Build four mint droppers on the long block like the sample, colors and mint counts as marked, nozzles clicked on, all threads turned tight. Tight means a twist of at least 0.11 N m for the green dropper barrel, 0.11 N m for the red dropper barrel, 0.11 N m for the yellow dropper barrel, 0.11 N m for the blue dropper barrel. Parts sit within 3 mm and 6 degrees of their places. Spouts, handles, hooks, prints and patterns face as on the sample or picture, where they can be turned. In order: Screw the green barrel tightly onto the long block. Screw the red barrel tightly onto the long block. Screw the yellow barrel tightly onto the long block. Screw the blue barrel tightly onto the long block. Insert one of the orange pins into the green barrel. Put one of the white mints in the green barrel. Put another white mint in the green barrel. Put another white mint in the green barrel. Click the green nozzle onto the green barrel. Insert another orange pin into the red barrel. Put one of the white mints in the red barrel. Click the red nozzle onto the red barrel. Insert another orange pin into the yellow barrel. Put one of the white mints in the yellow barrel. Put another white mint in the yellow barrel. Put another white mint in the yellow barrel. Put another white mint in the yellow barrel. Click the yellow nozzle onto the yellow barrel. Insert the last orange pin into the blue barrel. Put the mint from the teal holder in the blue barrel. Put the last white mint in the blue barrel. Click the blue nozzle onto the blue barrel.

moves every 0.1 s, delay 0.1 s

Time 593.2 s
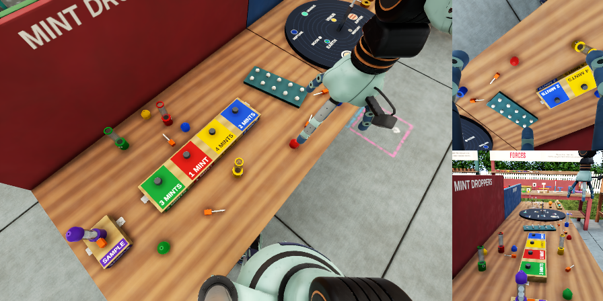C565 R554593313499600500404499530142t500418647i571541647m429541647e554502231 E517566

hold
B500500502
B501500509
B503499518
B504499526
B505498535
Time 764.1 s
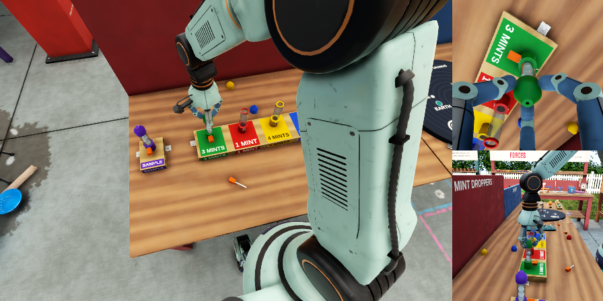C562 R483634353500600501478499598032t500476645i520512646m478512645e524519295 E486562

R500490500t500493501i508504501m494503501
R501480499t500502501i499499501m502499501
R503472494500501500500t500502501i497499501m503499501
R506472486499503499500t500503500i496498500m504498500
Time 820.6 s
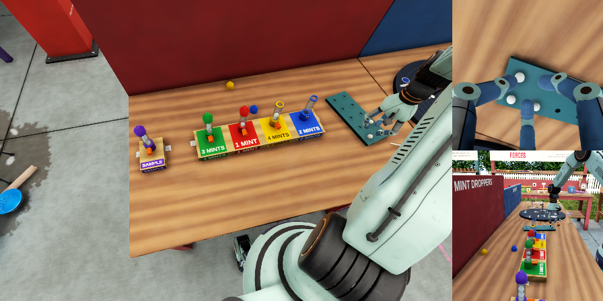C562 R636652355499600500474500597030t500477647i520512646m479512646e589533306 E486562

hold
R501502500
hold
R500500500
R500501501
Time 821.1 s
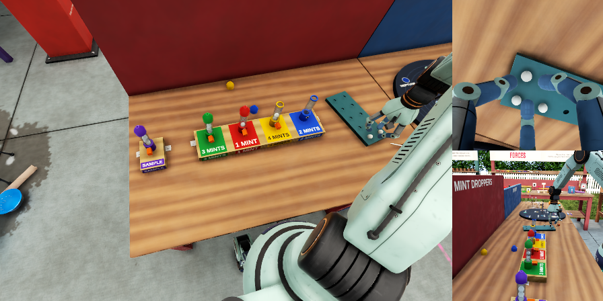C562 R639654354500600501474499597030t500477647i520512646m479512646e592536307 E486562

R501510501499500500500
R502520501
R501522501
R500517501t500505500i496498500m505497500
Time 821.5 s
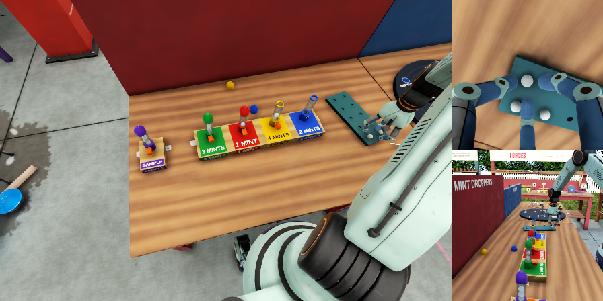C562 R639660355500600500475500597030t500477647i520512646m479512646e594538309 E486562

R500510500i491495500m509495500
R500504500t500505500m504498500
Rt500505500i496498500m505498500
Rt500502499i499499499m503499499
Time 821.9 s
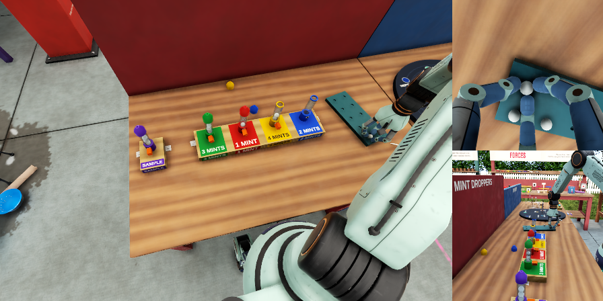C562 R639664355500600500474500597017t500483647i513508646m485508647e595541310 E486562

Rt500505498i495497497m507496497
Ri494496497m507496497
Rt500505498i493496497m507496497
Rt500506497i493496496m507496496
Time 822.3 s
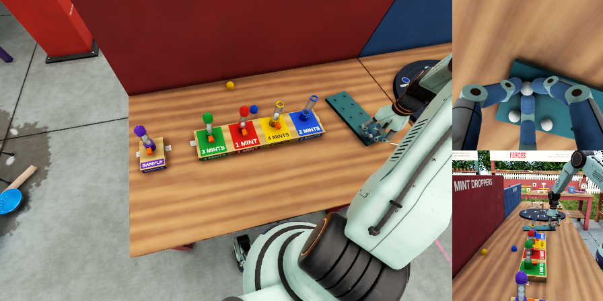C562 R639664355500600500474500597013t500484646i512507646m489507646e595541310 E486562

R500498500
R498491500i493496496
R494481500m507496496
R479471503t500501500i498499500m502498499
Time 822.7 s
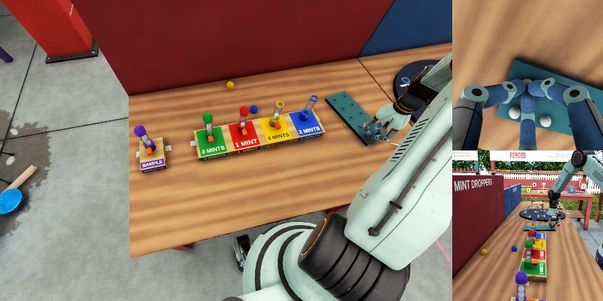C562 R638661355500600500475500597002t500489644i507504643m493504643e594540310 E486562

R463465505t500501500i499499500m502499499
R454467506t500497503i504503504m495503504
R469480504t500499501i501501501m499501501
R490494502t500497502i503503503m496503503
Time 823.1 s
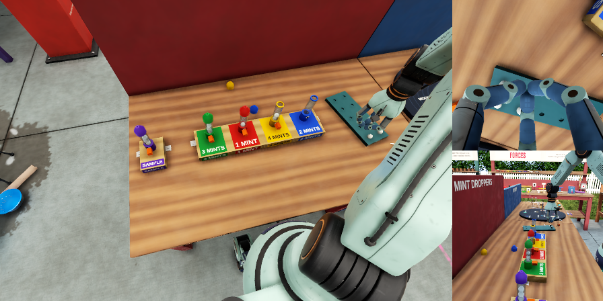C562 R623647357501600500474500597005t500488646i509505645m491505645e583529306 E486562

Rt500499501
R501500500500500500500t500496501i505503501m495503501
R507502498t500490500i510505500m490506500
R516505497i509505500
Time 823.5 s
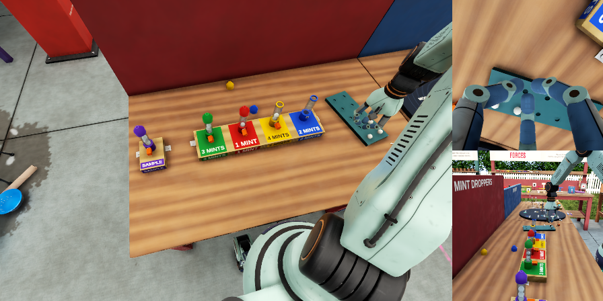C562 R622647357500600500474500597013t500485647i512507646m487507646e581528305 E486562

R529511496
R539516495
R533515496
R520511497
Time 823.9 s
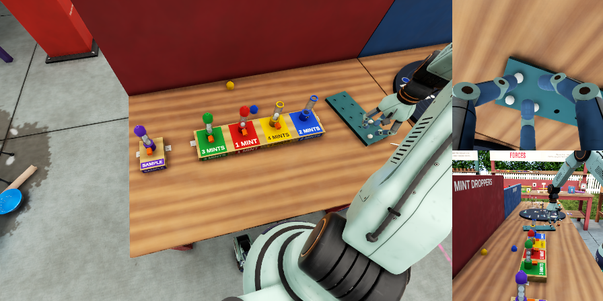C562 R636652355500600500474500597030t500477646i520512647m480512646e588533306 E486562

R509507498500500500500
hold
hold
R498510500
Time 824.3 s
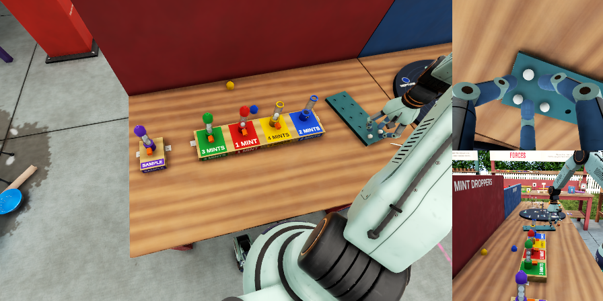C562 R640654355500600500474500597031t500477646i520512647m480512646e593536307 E486562

R498520501
R499521501
R500516501501500499500
R499509500
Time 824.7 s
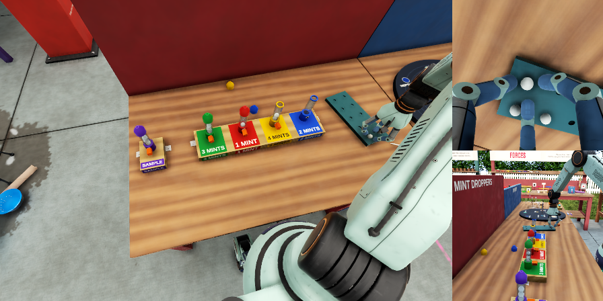C562 R639662355500600500474500597031t500477646i520512647m480512646e594540309 E486562

R499503500500500500500
R500500500
hold
hold
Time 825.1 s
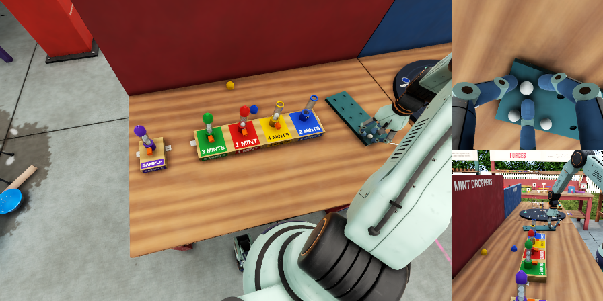C562 R639663355500600500475500597031t500477646i520512647m480512646e595541310 E486562

R501500500
R501501499
R501502499
hold
R500501500
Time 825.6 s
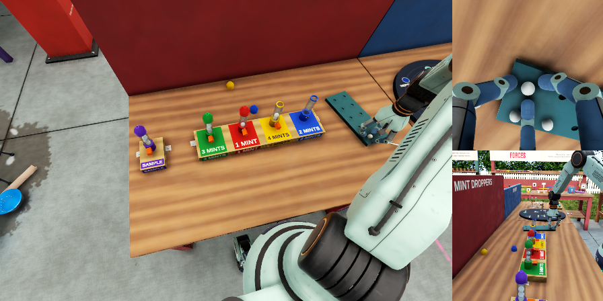C562 R639664355500600500474500597031t500477646i520512647m480512646e595541310 E486562

R500502500
R500502500
R500500500
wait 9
Rt500503500i497498500m502498500
Rt500506500i495497500m505497500
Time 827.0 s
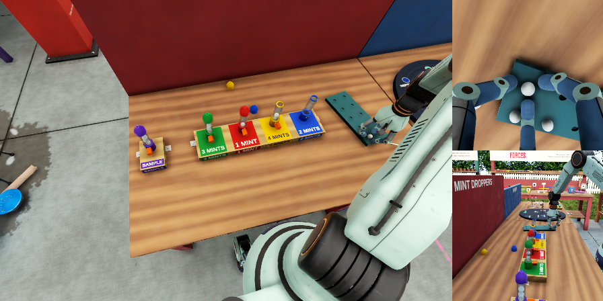C562 R639664355500600500475500597031t500477646i520512647m480512646e595541310 E486562

Rt500504499i495497498m505497498
Rt500505498i493496497m507496497
Rt500505498i493496497m506496497
Rt500500501i501501502m499501502
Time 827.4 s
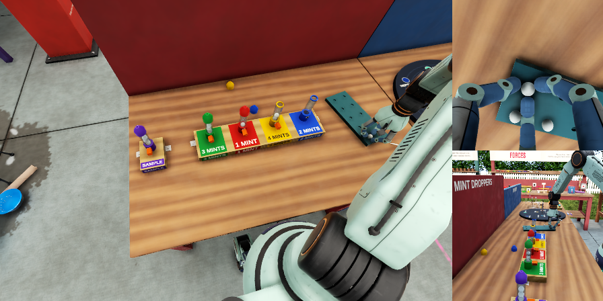C562 R639664355500600500475500597018t500483645i514508645m485509645e595541310 E486562

Rt500496501i504502502m496503502
Rt500499500i499499499m501500500
Rt500505498i494496497m506497497
Rm506496498
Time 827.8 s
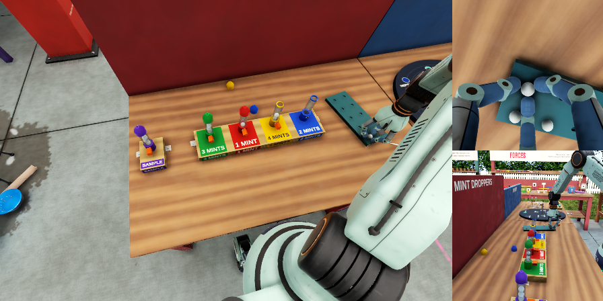C562 R639664355500600500475500597019t500482646i515509646m485509646e595541310 E486562

hold
hold
Rt500501500i498499499m501499499
hold
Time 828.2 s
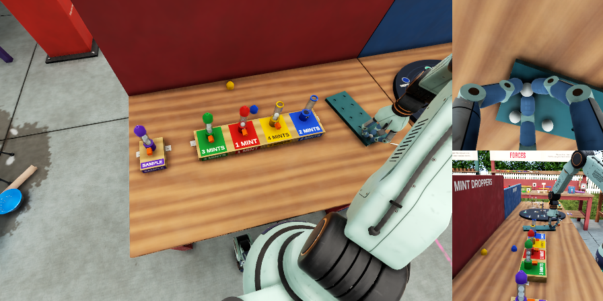C562 R639664355500600500475500597013t500485645i512507645m487507645e595541310 E486562

Ri498499500
hold
hold
R500499500i498499499
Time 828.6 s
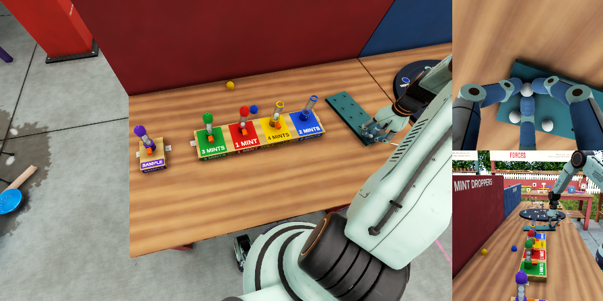C562 R639664355500600500475500597014t500484646i512507645m487508645e595541310 E486562

R500497500
R500495500t500502499i497498498m503499499
R500495500i498499499
R500497500
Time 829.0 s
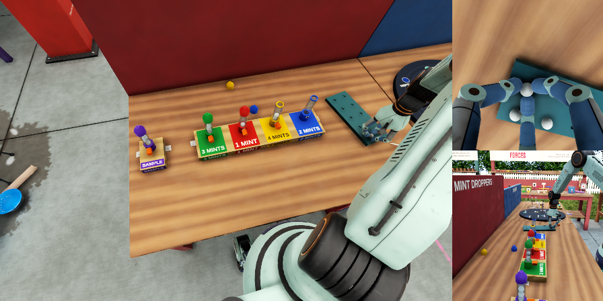C562 R639663355500600500475500597014t500484646i512507645m487508645e595541310 E486562

hold
hold
R498492501
R493484501m502499500
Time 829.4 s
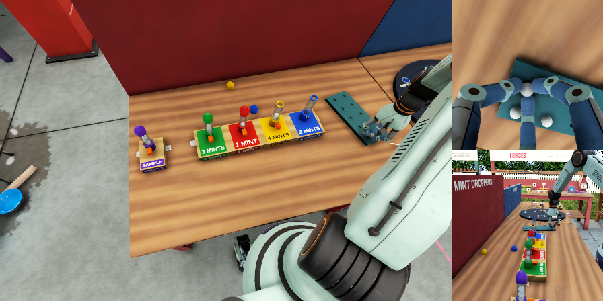C562 R639662355500600500475500597014t500484645i512507645m487508645e594540310 E486562

R478477503
R462473506m502499499
R452472507
R447472507t500502499i497498498m503498498
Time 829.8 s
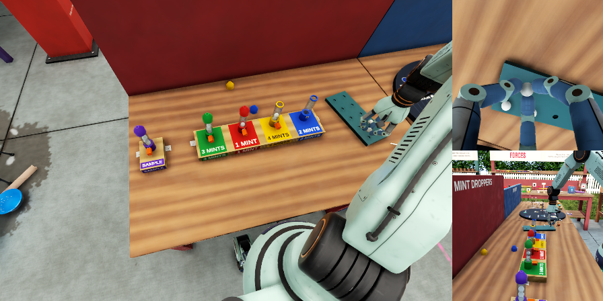C562 R630653356500600500474500597014t500484645i512507645m487508646e586532307 E486562

R445473508t500503499i496497498m504498498
R444474508i495497498
R443476508
R443477508m504498498
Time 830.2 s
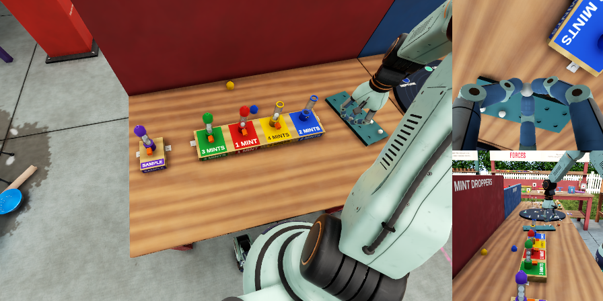C562 R606641359501600500474500597013t500485645i512507645m487508645e571522302 E486562

R442478509
R442479509
R442480509t500504499
R441482509
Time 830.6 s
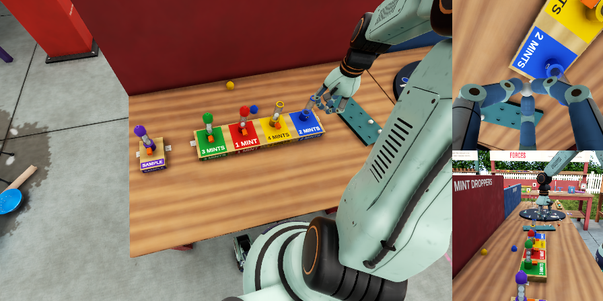C562 R581631363501600500475500597013t500484646i512507645m487508645e559516297 E486562

R440486509
R442491509
R453501508
R467510505
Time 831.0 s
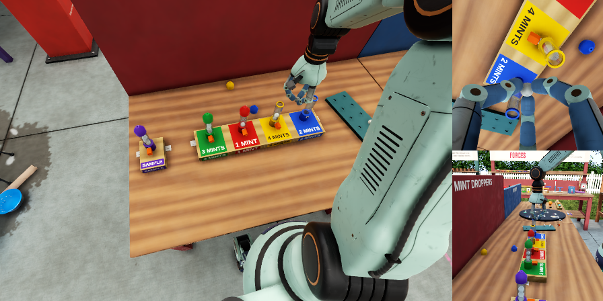C562 R555625367501600500474500597013t500485646i512507645m487508645e550514294 E486562

R484515503
R496514501t500502499i497498498m503498499
R500508500t500501500i499499500m501499500
R500503500t500499500i501501500m499501500
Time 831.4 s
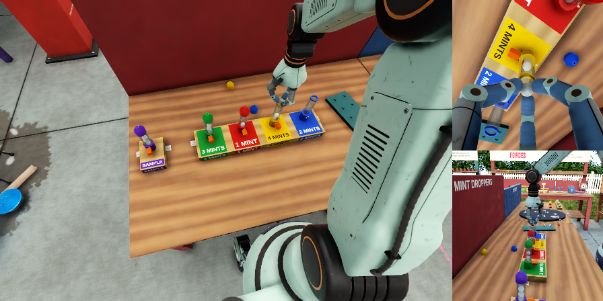C562 R546630368500600500475500597013t500485646i512507645m487508645e547516298 E486562

R500501500t500497500i503502500m497502500
Rt500495500i504503500m496503500
Rt500494500i506503500m495503500
Ri505503501m496502501
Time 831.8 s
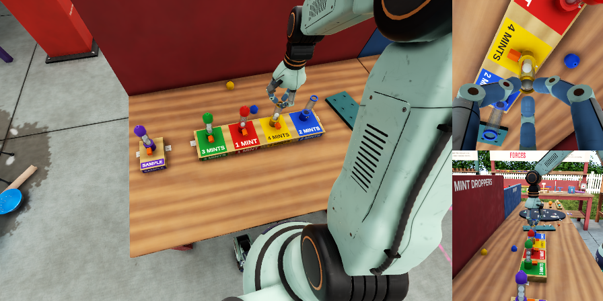C562 R546631368500600500474500597019t500482646i514509646m485509645e547517298 E486562

Rt500497500i504502501m497501501
R500498500
R502489500
R507481500
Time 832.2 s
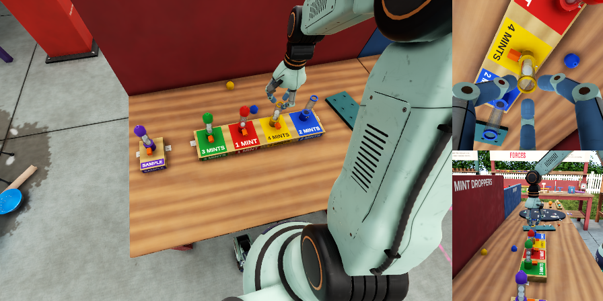C562 R546630368500600500474500597029t500477646i519511646m481511646e547516298 E486562

R524479501
R541483502
R554493502
R561503502
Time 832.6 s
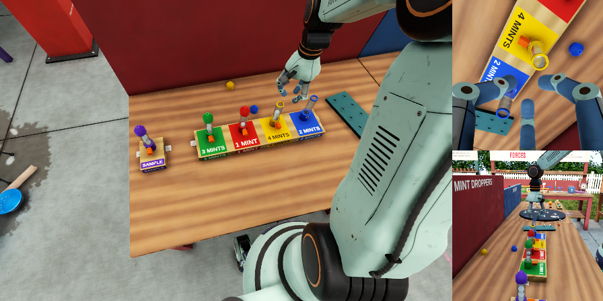C562 R556622368500600500474500597030t500477646i520512646m481511646e550514295 E486562

R563511502
R563515502
R562518502
R562520502
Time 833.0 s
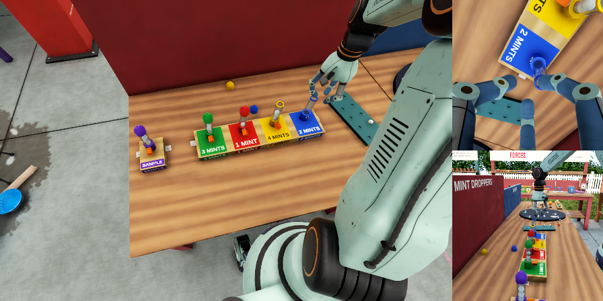C562 R583626369499600500474500597030t500477646i520512646m481511646e560518299 E486562

R560521503
R560523503
R560525502
R559526502
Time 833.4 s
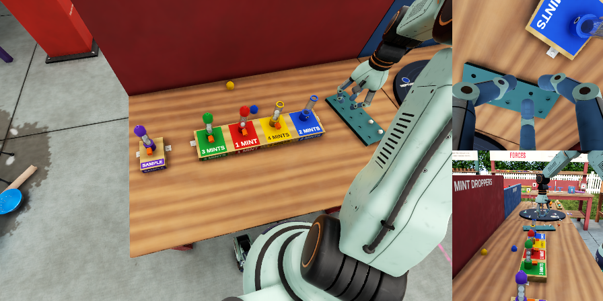C562 R609635371499600500474500597030t500477646i520512646m481511646e574526306 E486562

R558527502
R555528502
R546526502
R534523502
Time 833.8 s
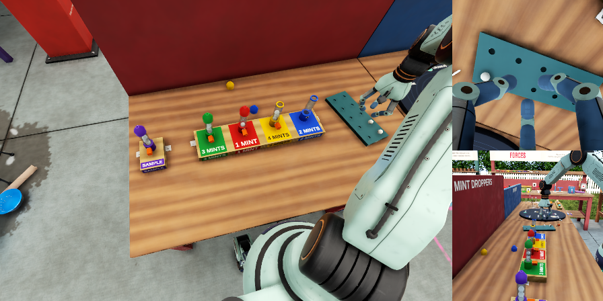C562 R635646371499600500474500597030t500477646i520512646m481511646e589539312 E486562

R520517502
R510511501
R504506500
R501502500
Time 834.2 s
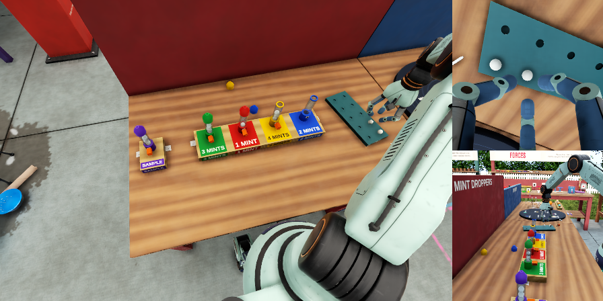C562 R645654372500600500474500597030t500477646i520512646m480511646e596548315 E486562

hold
hold
R499511501
R498521502
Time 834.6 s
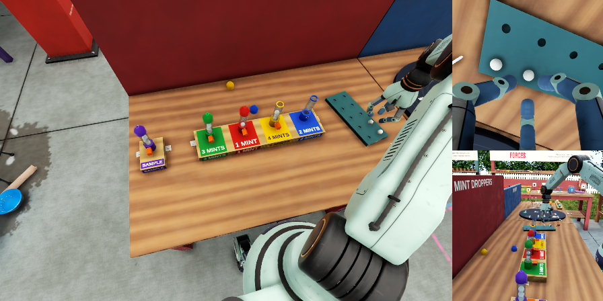C562 R646655372500600500474500597030t500477646i520512646m480511646e597548315 E486562

R499522502
R500517501t500505500i496497500m504498500
R500510500t500510500
R500503500t500504500i496497500m504498500
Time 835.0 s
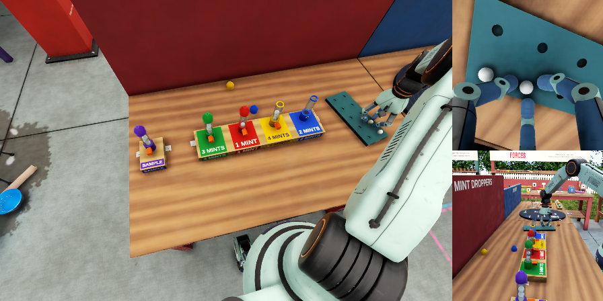C562 R645664372500600500474500597025t500479646i518510647m482510646e598553317 E486562

Rt500504500i495498500m504498500
Rt500499500i496498500m504498500
Rt500501500i499500500m500499500
Rt500503499i496498498m504498498
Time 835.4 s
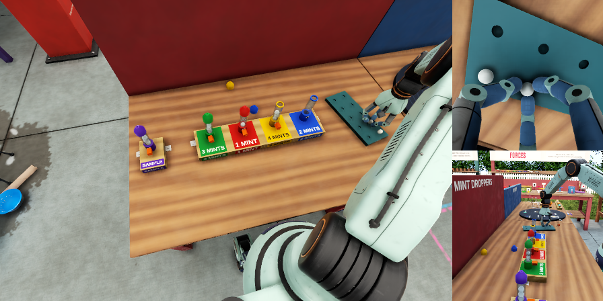C562 R645664372500600500474500597016t500483647i513508647m486508647e598553317 E486562

Rt500506498i494497497m506497497
Ri494496497m506496497
Rt500505498
hold
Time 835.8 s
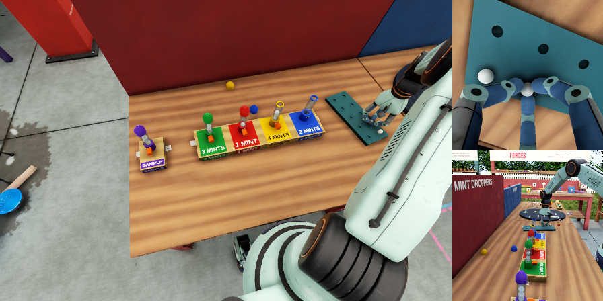C562 R645664372500600500474500597013t500485646i512507646m487508646e598553317 E486562

hold
R500499500
R500497500
R500496500
R500495500
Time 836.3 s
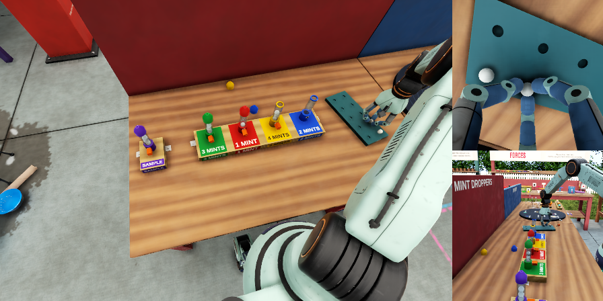C562 R645663372500600500474500597013t500485646i512507646m487507646e598553317 E486562

hold
hold
hold
R499490500
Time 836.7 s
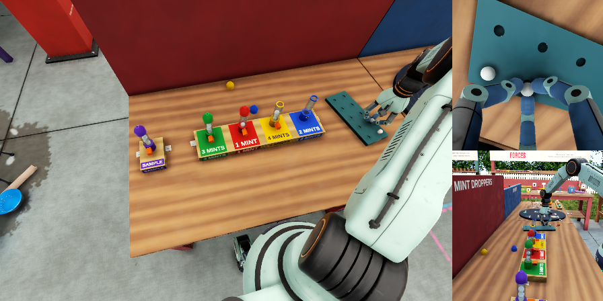C562 R645662372500600500474500597013t500485646i512507646m487507646e598552317 E486562

R495477500
R481466499
R465459498
R452459498
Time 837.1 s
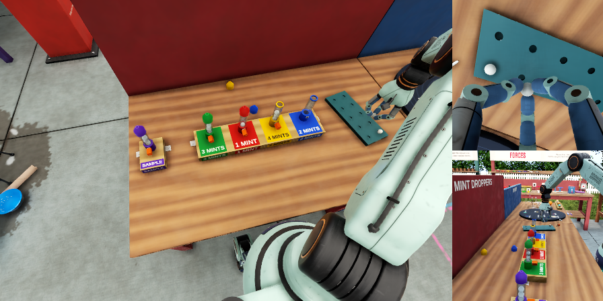C562 R639651372500600500475500597013t500485646i512507646m487507646e594546315 E486562

R445464498
R442470498
R440474498
R438477497
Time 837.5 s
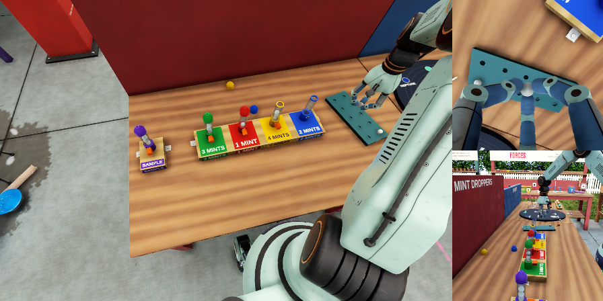C562 R616636371501600501474500597013t500485646i512507646m487507646e578529308 E486562

R437480497
R437482498
R436484498
R435487497
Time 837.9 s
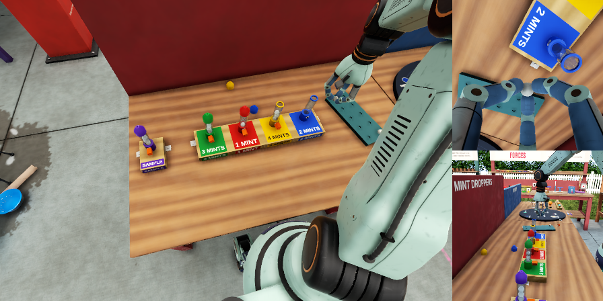C562 R588627370501600500474500597013t500485646i512507646m487507646e564520301 E486562

R435489497
R434493498
R437498498
R448508498
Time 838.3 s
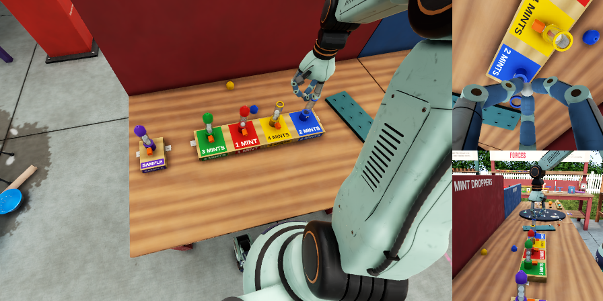C562 R560623368501600500474500597013t500485646i512507646m487507646e552515295 E486562

R461516499
R479518500
R493515500t500504498i496498498m504498498
R499509500t500501499i499499499m501499499
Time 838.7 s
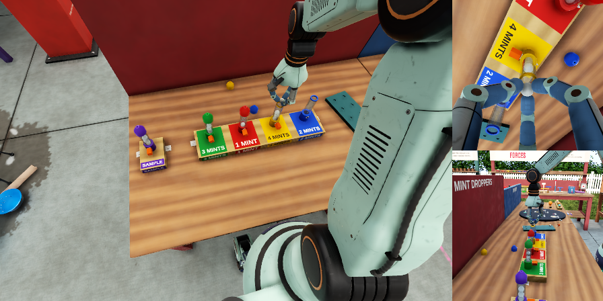C562 R546629368500600500475500597013t500485646i512507646m487507646e547516297 E486562

R500504500t500499500i501501500m499500500
Rt500497500i503501500m497501500
Rt500495500i504502500m496503500
Rt500493500i506503500m494504500
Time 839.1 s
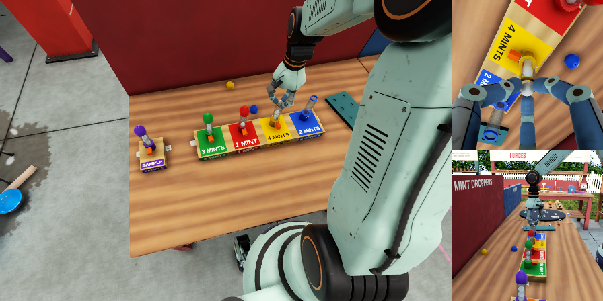C562 R545631368500600500474500597017t500483646i514508646m485508646e547517298 E486562

hold
Ri504502501
R500499500t500494501i507504501m494503501
R500492501t500491500i509505500m492504500
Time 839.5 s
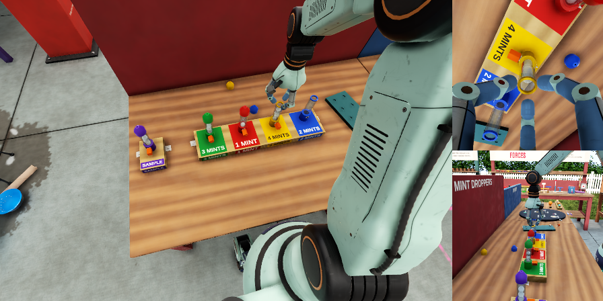C562 R545631368500600500474500597030t500477646i520511646m480512646e547516298 E486562

R497486504t500492500m493504500
R488489516501500500500
R479496529502500500500i502501500
R472507539502500500500
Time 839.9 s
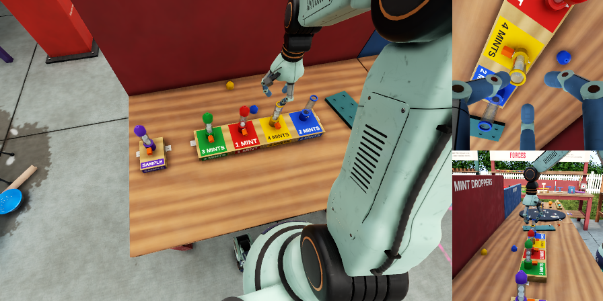C562 R542626373500600501475499597047t500468646i527516646m473516646e546516298 E486562

R468515544502500501500
R467521546503500501500
R467523546
R467524545503500501500
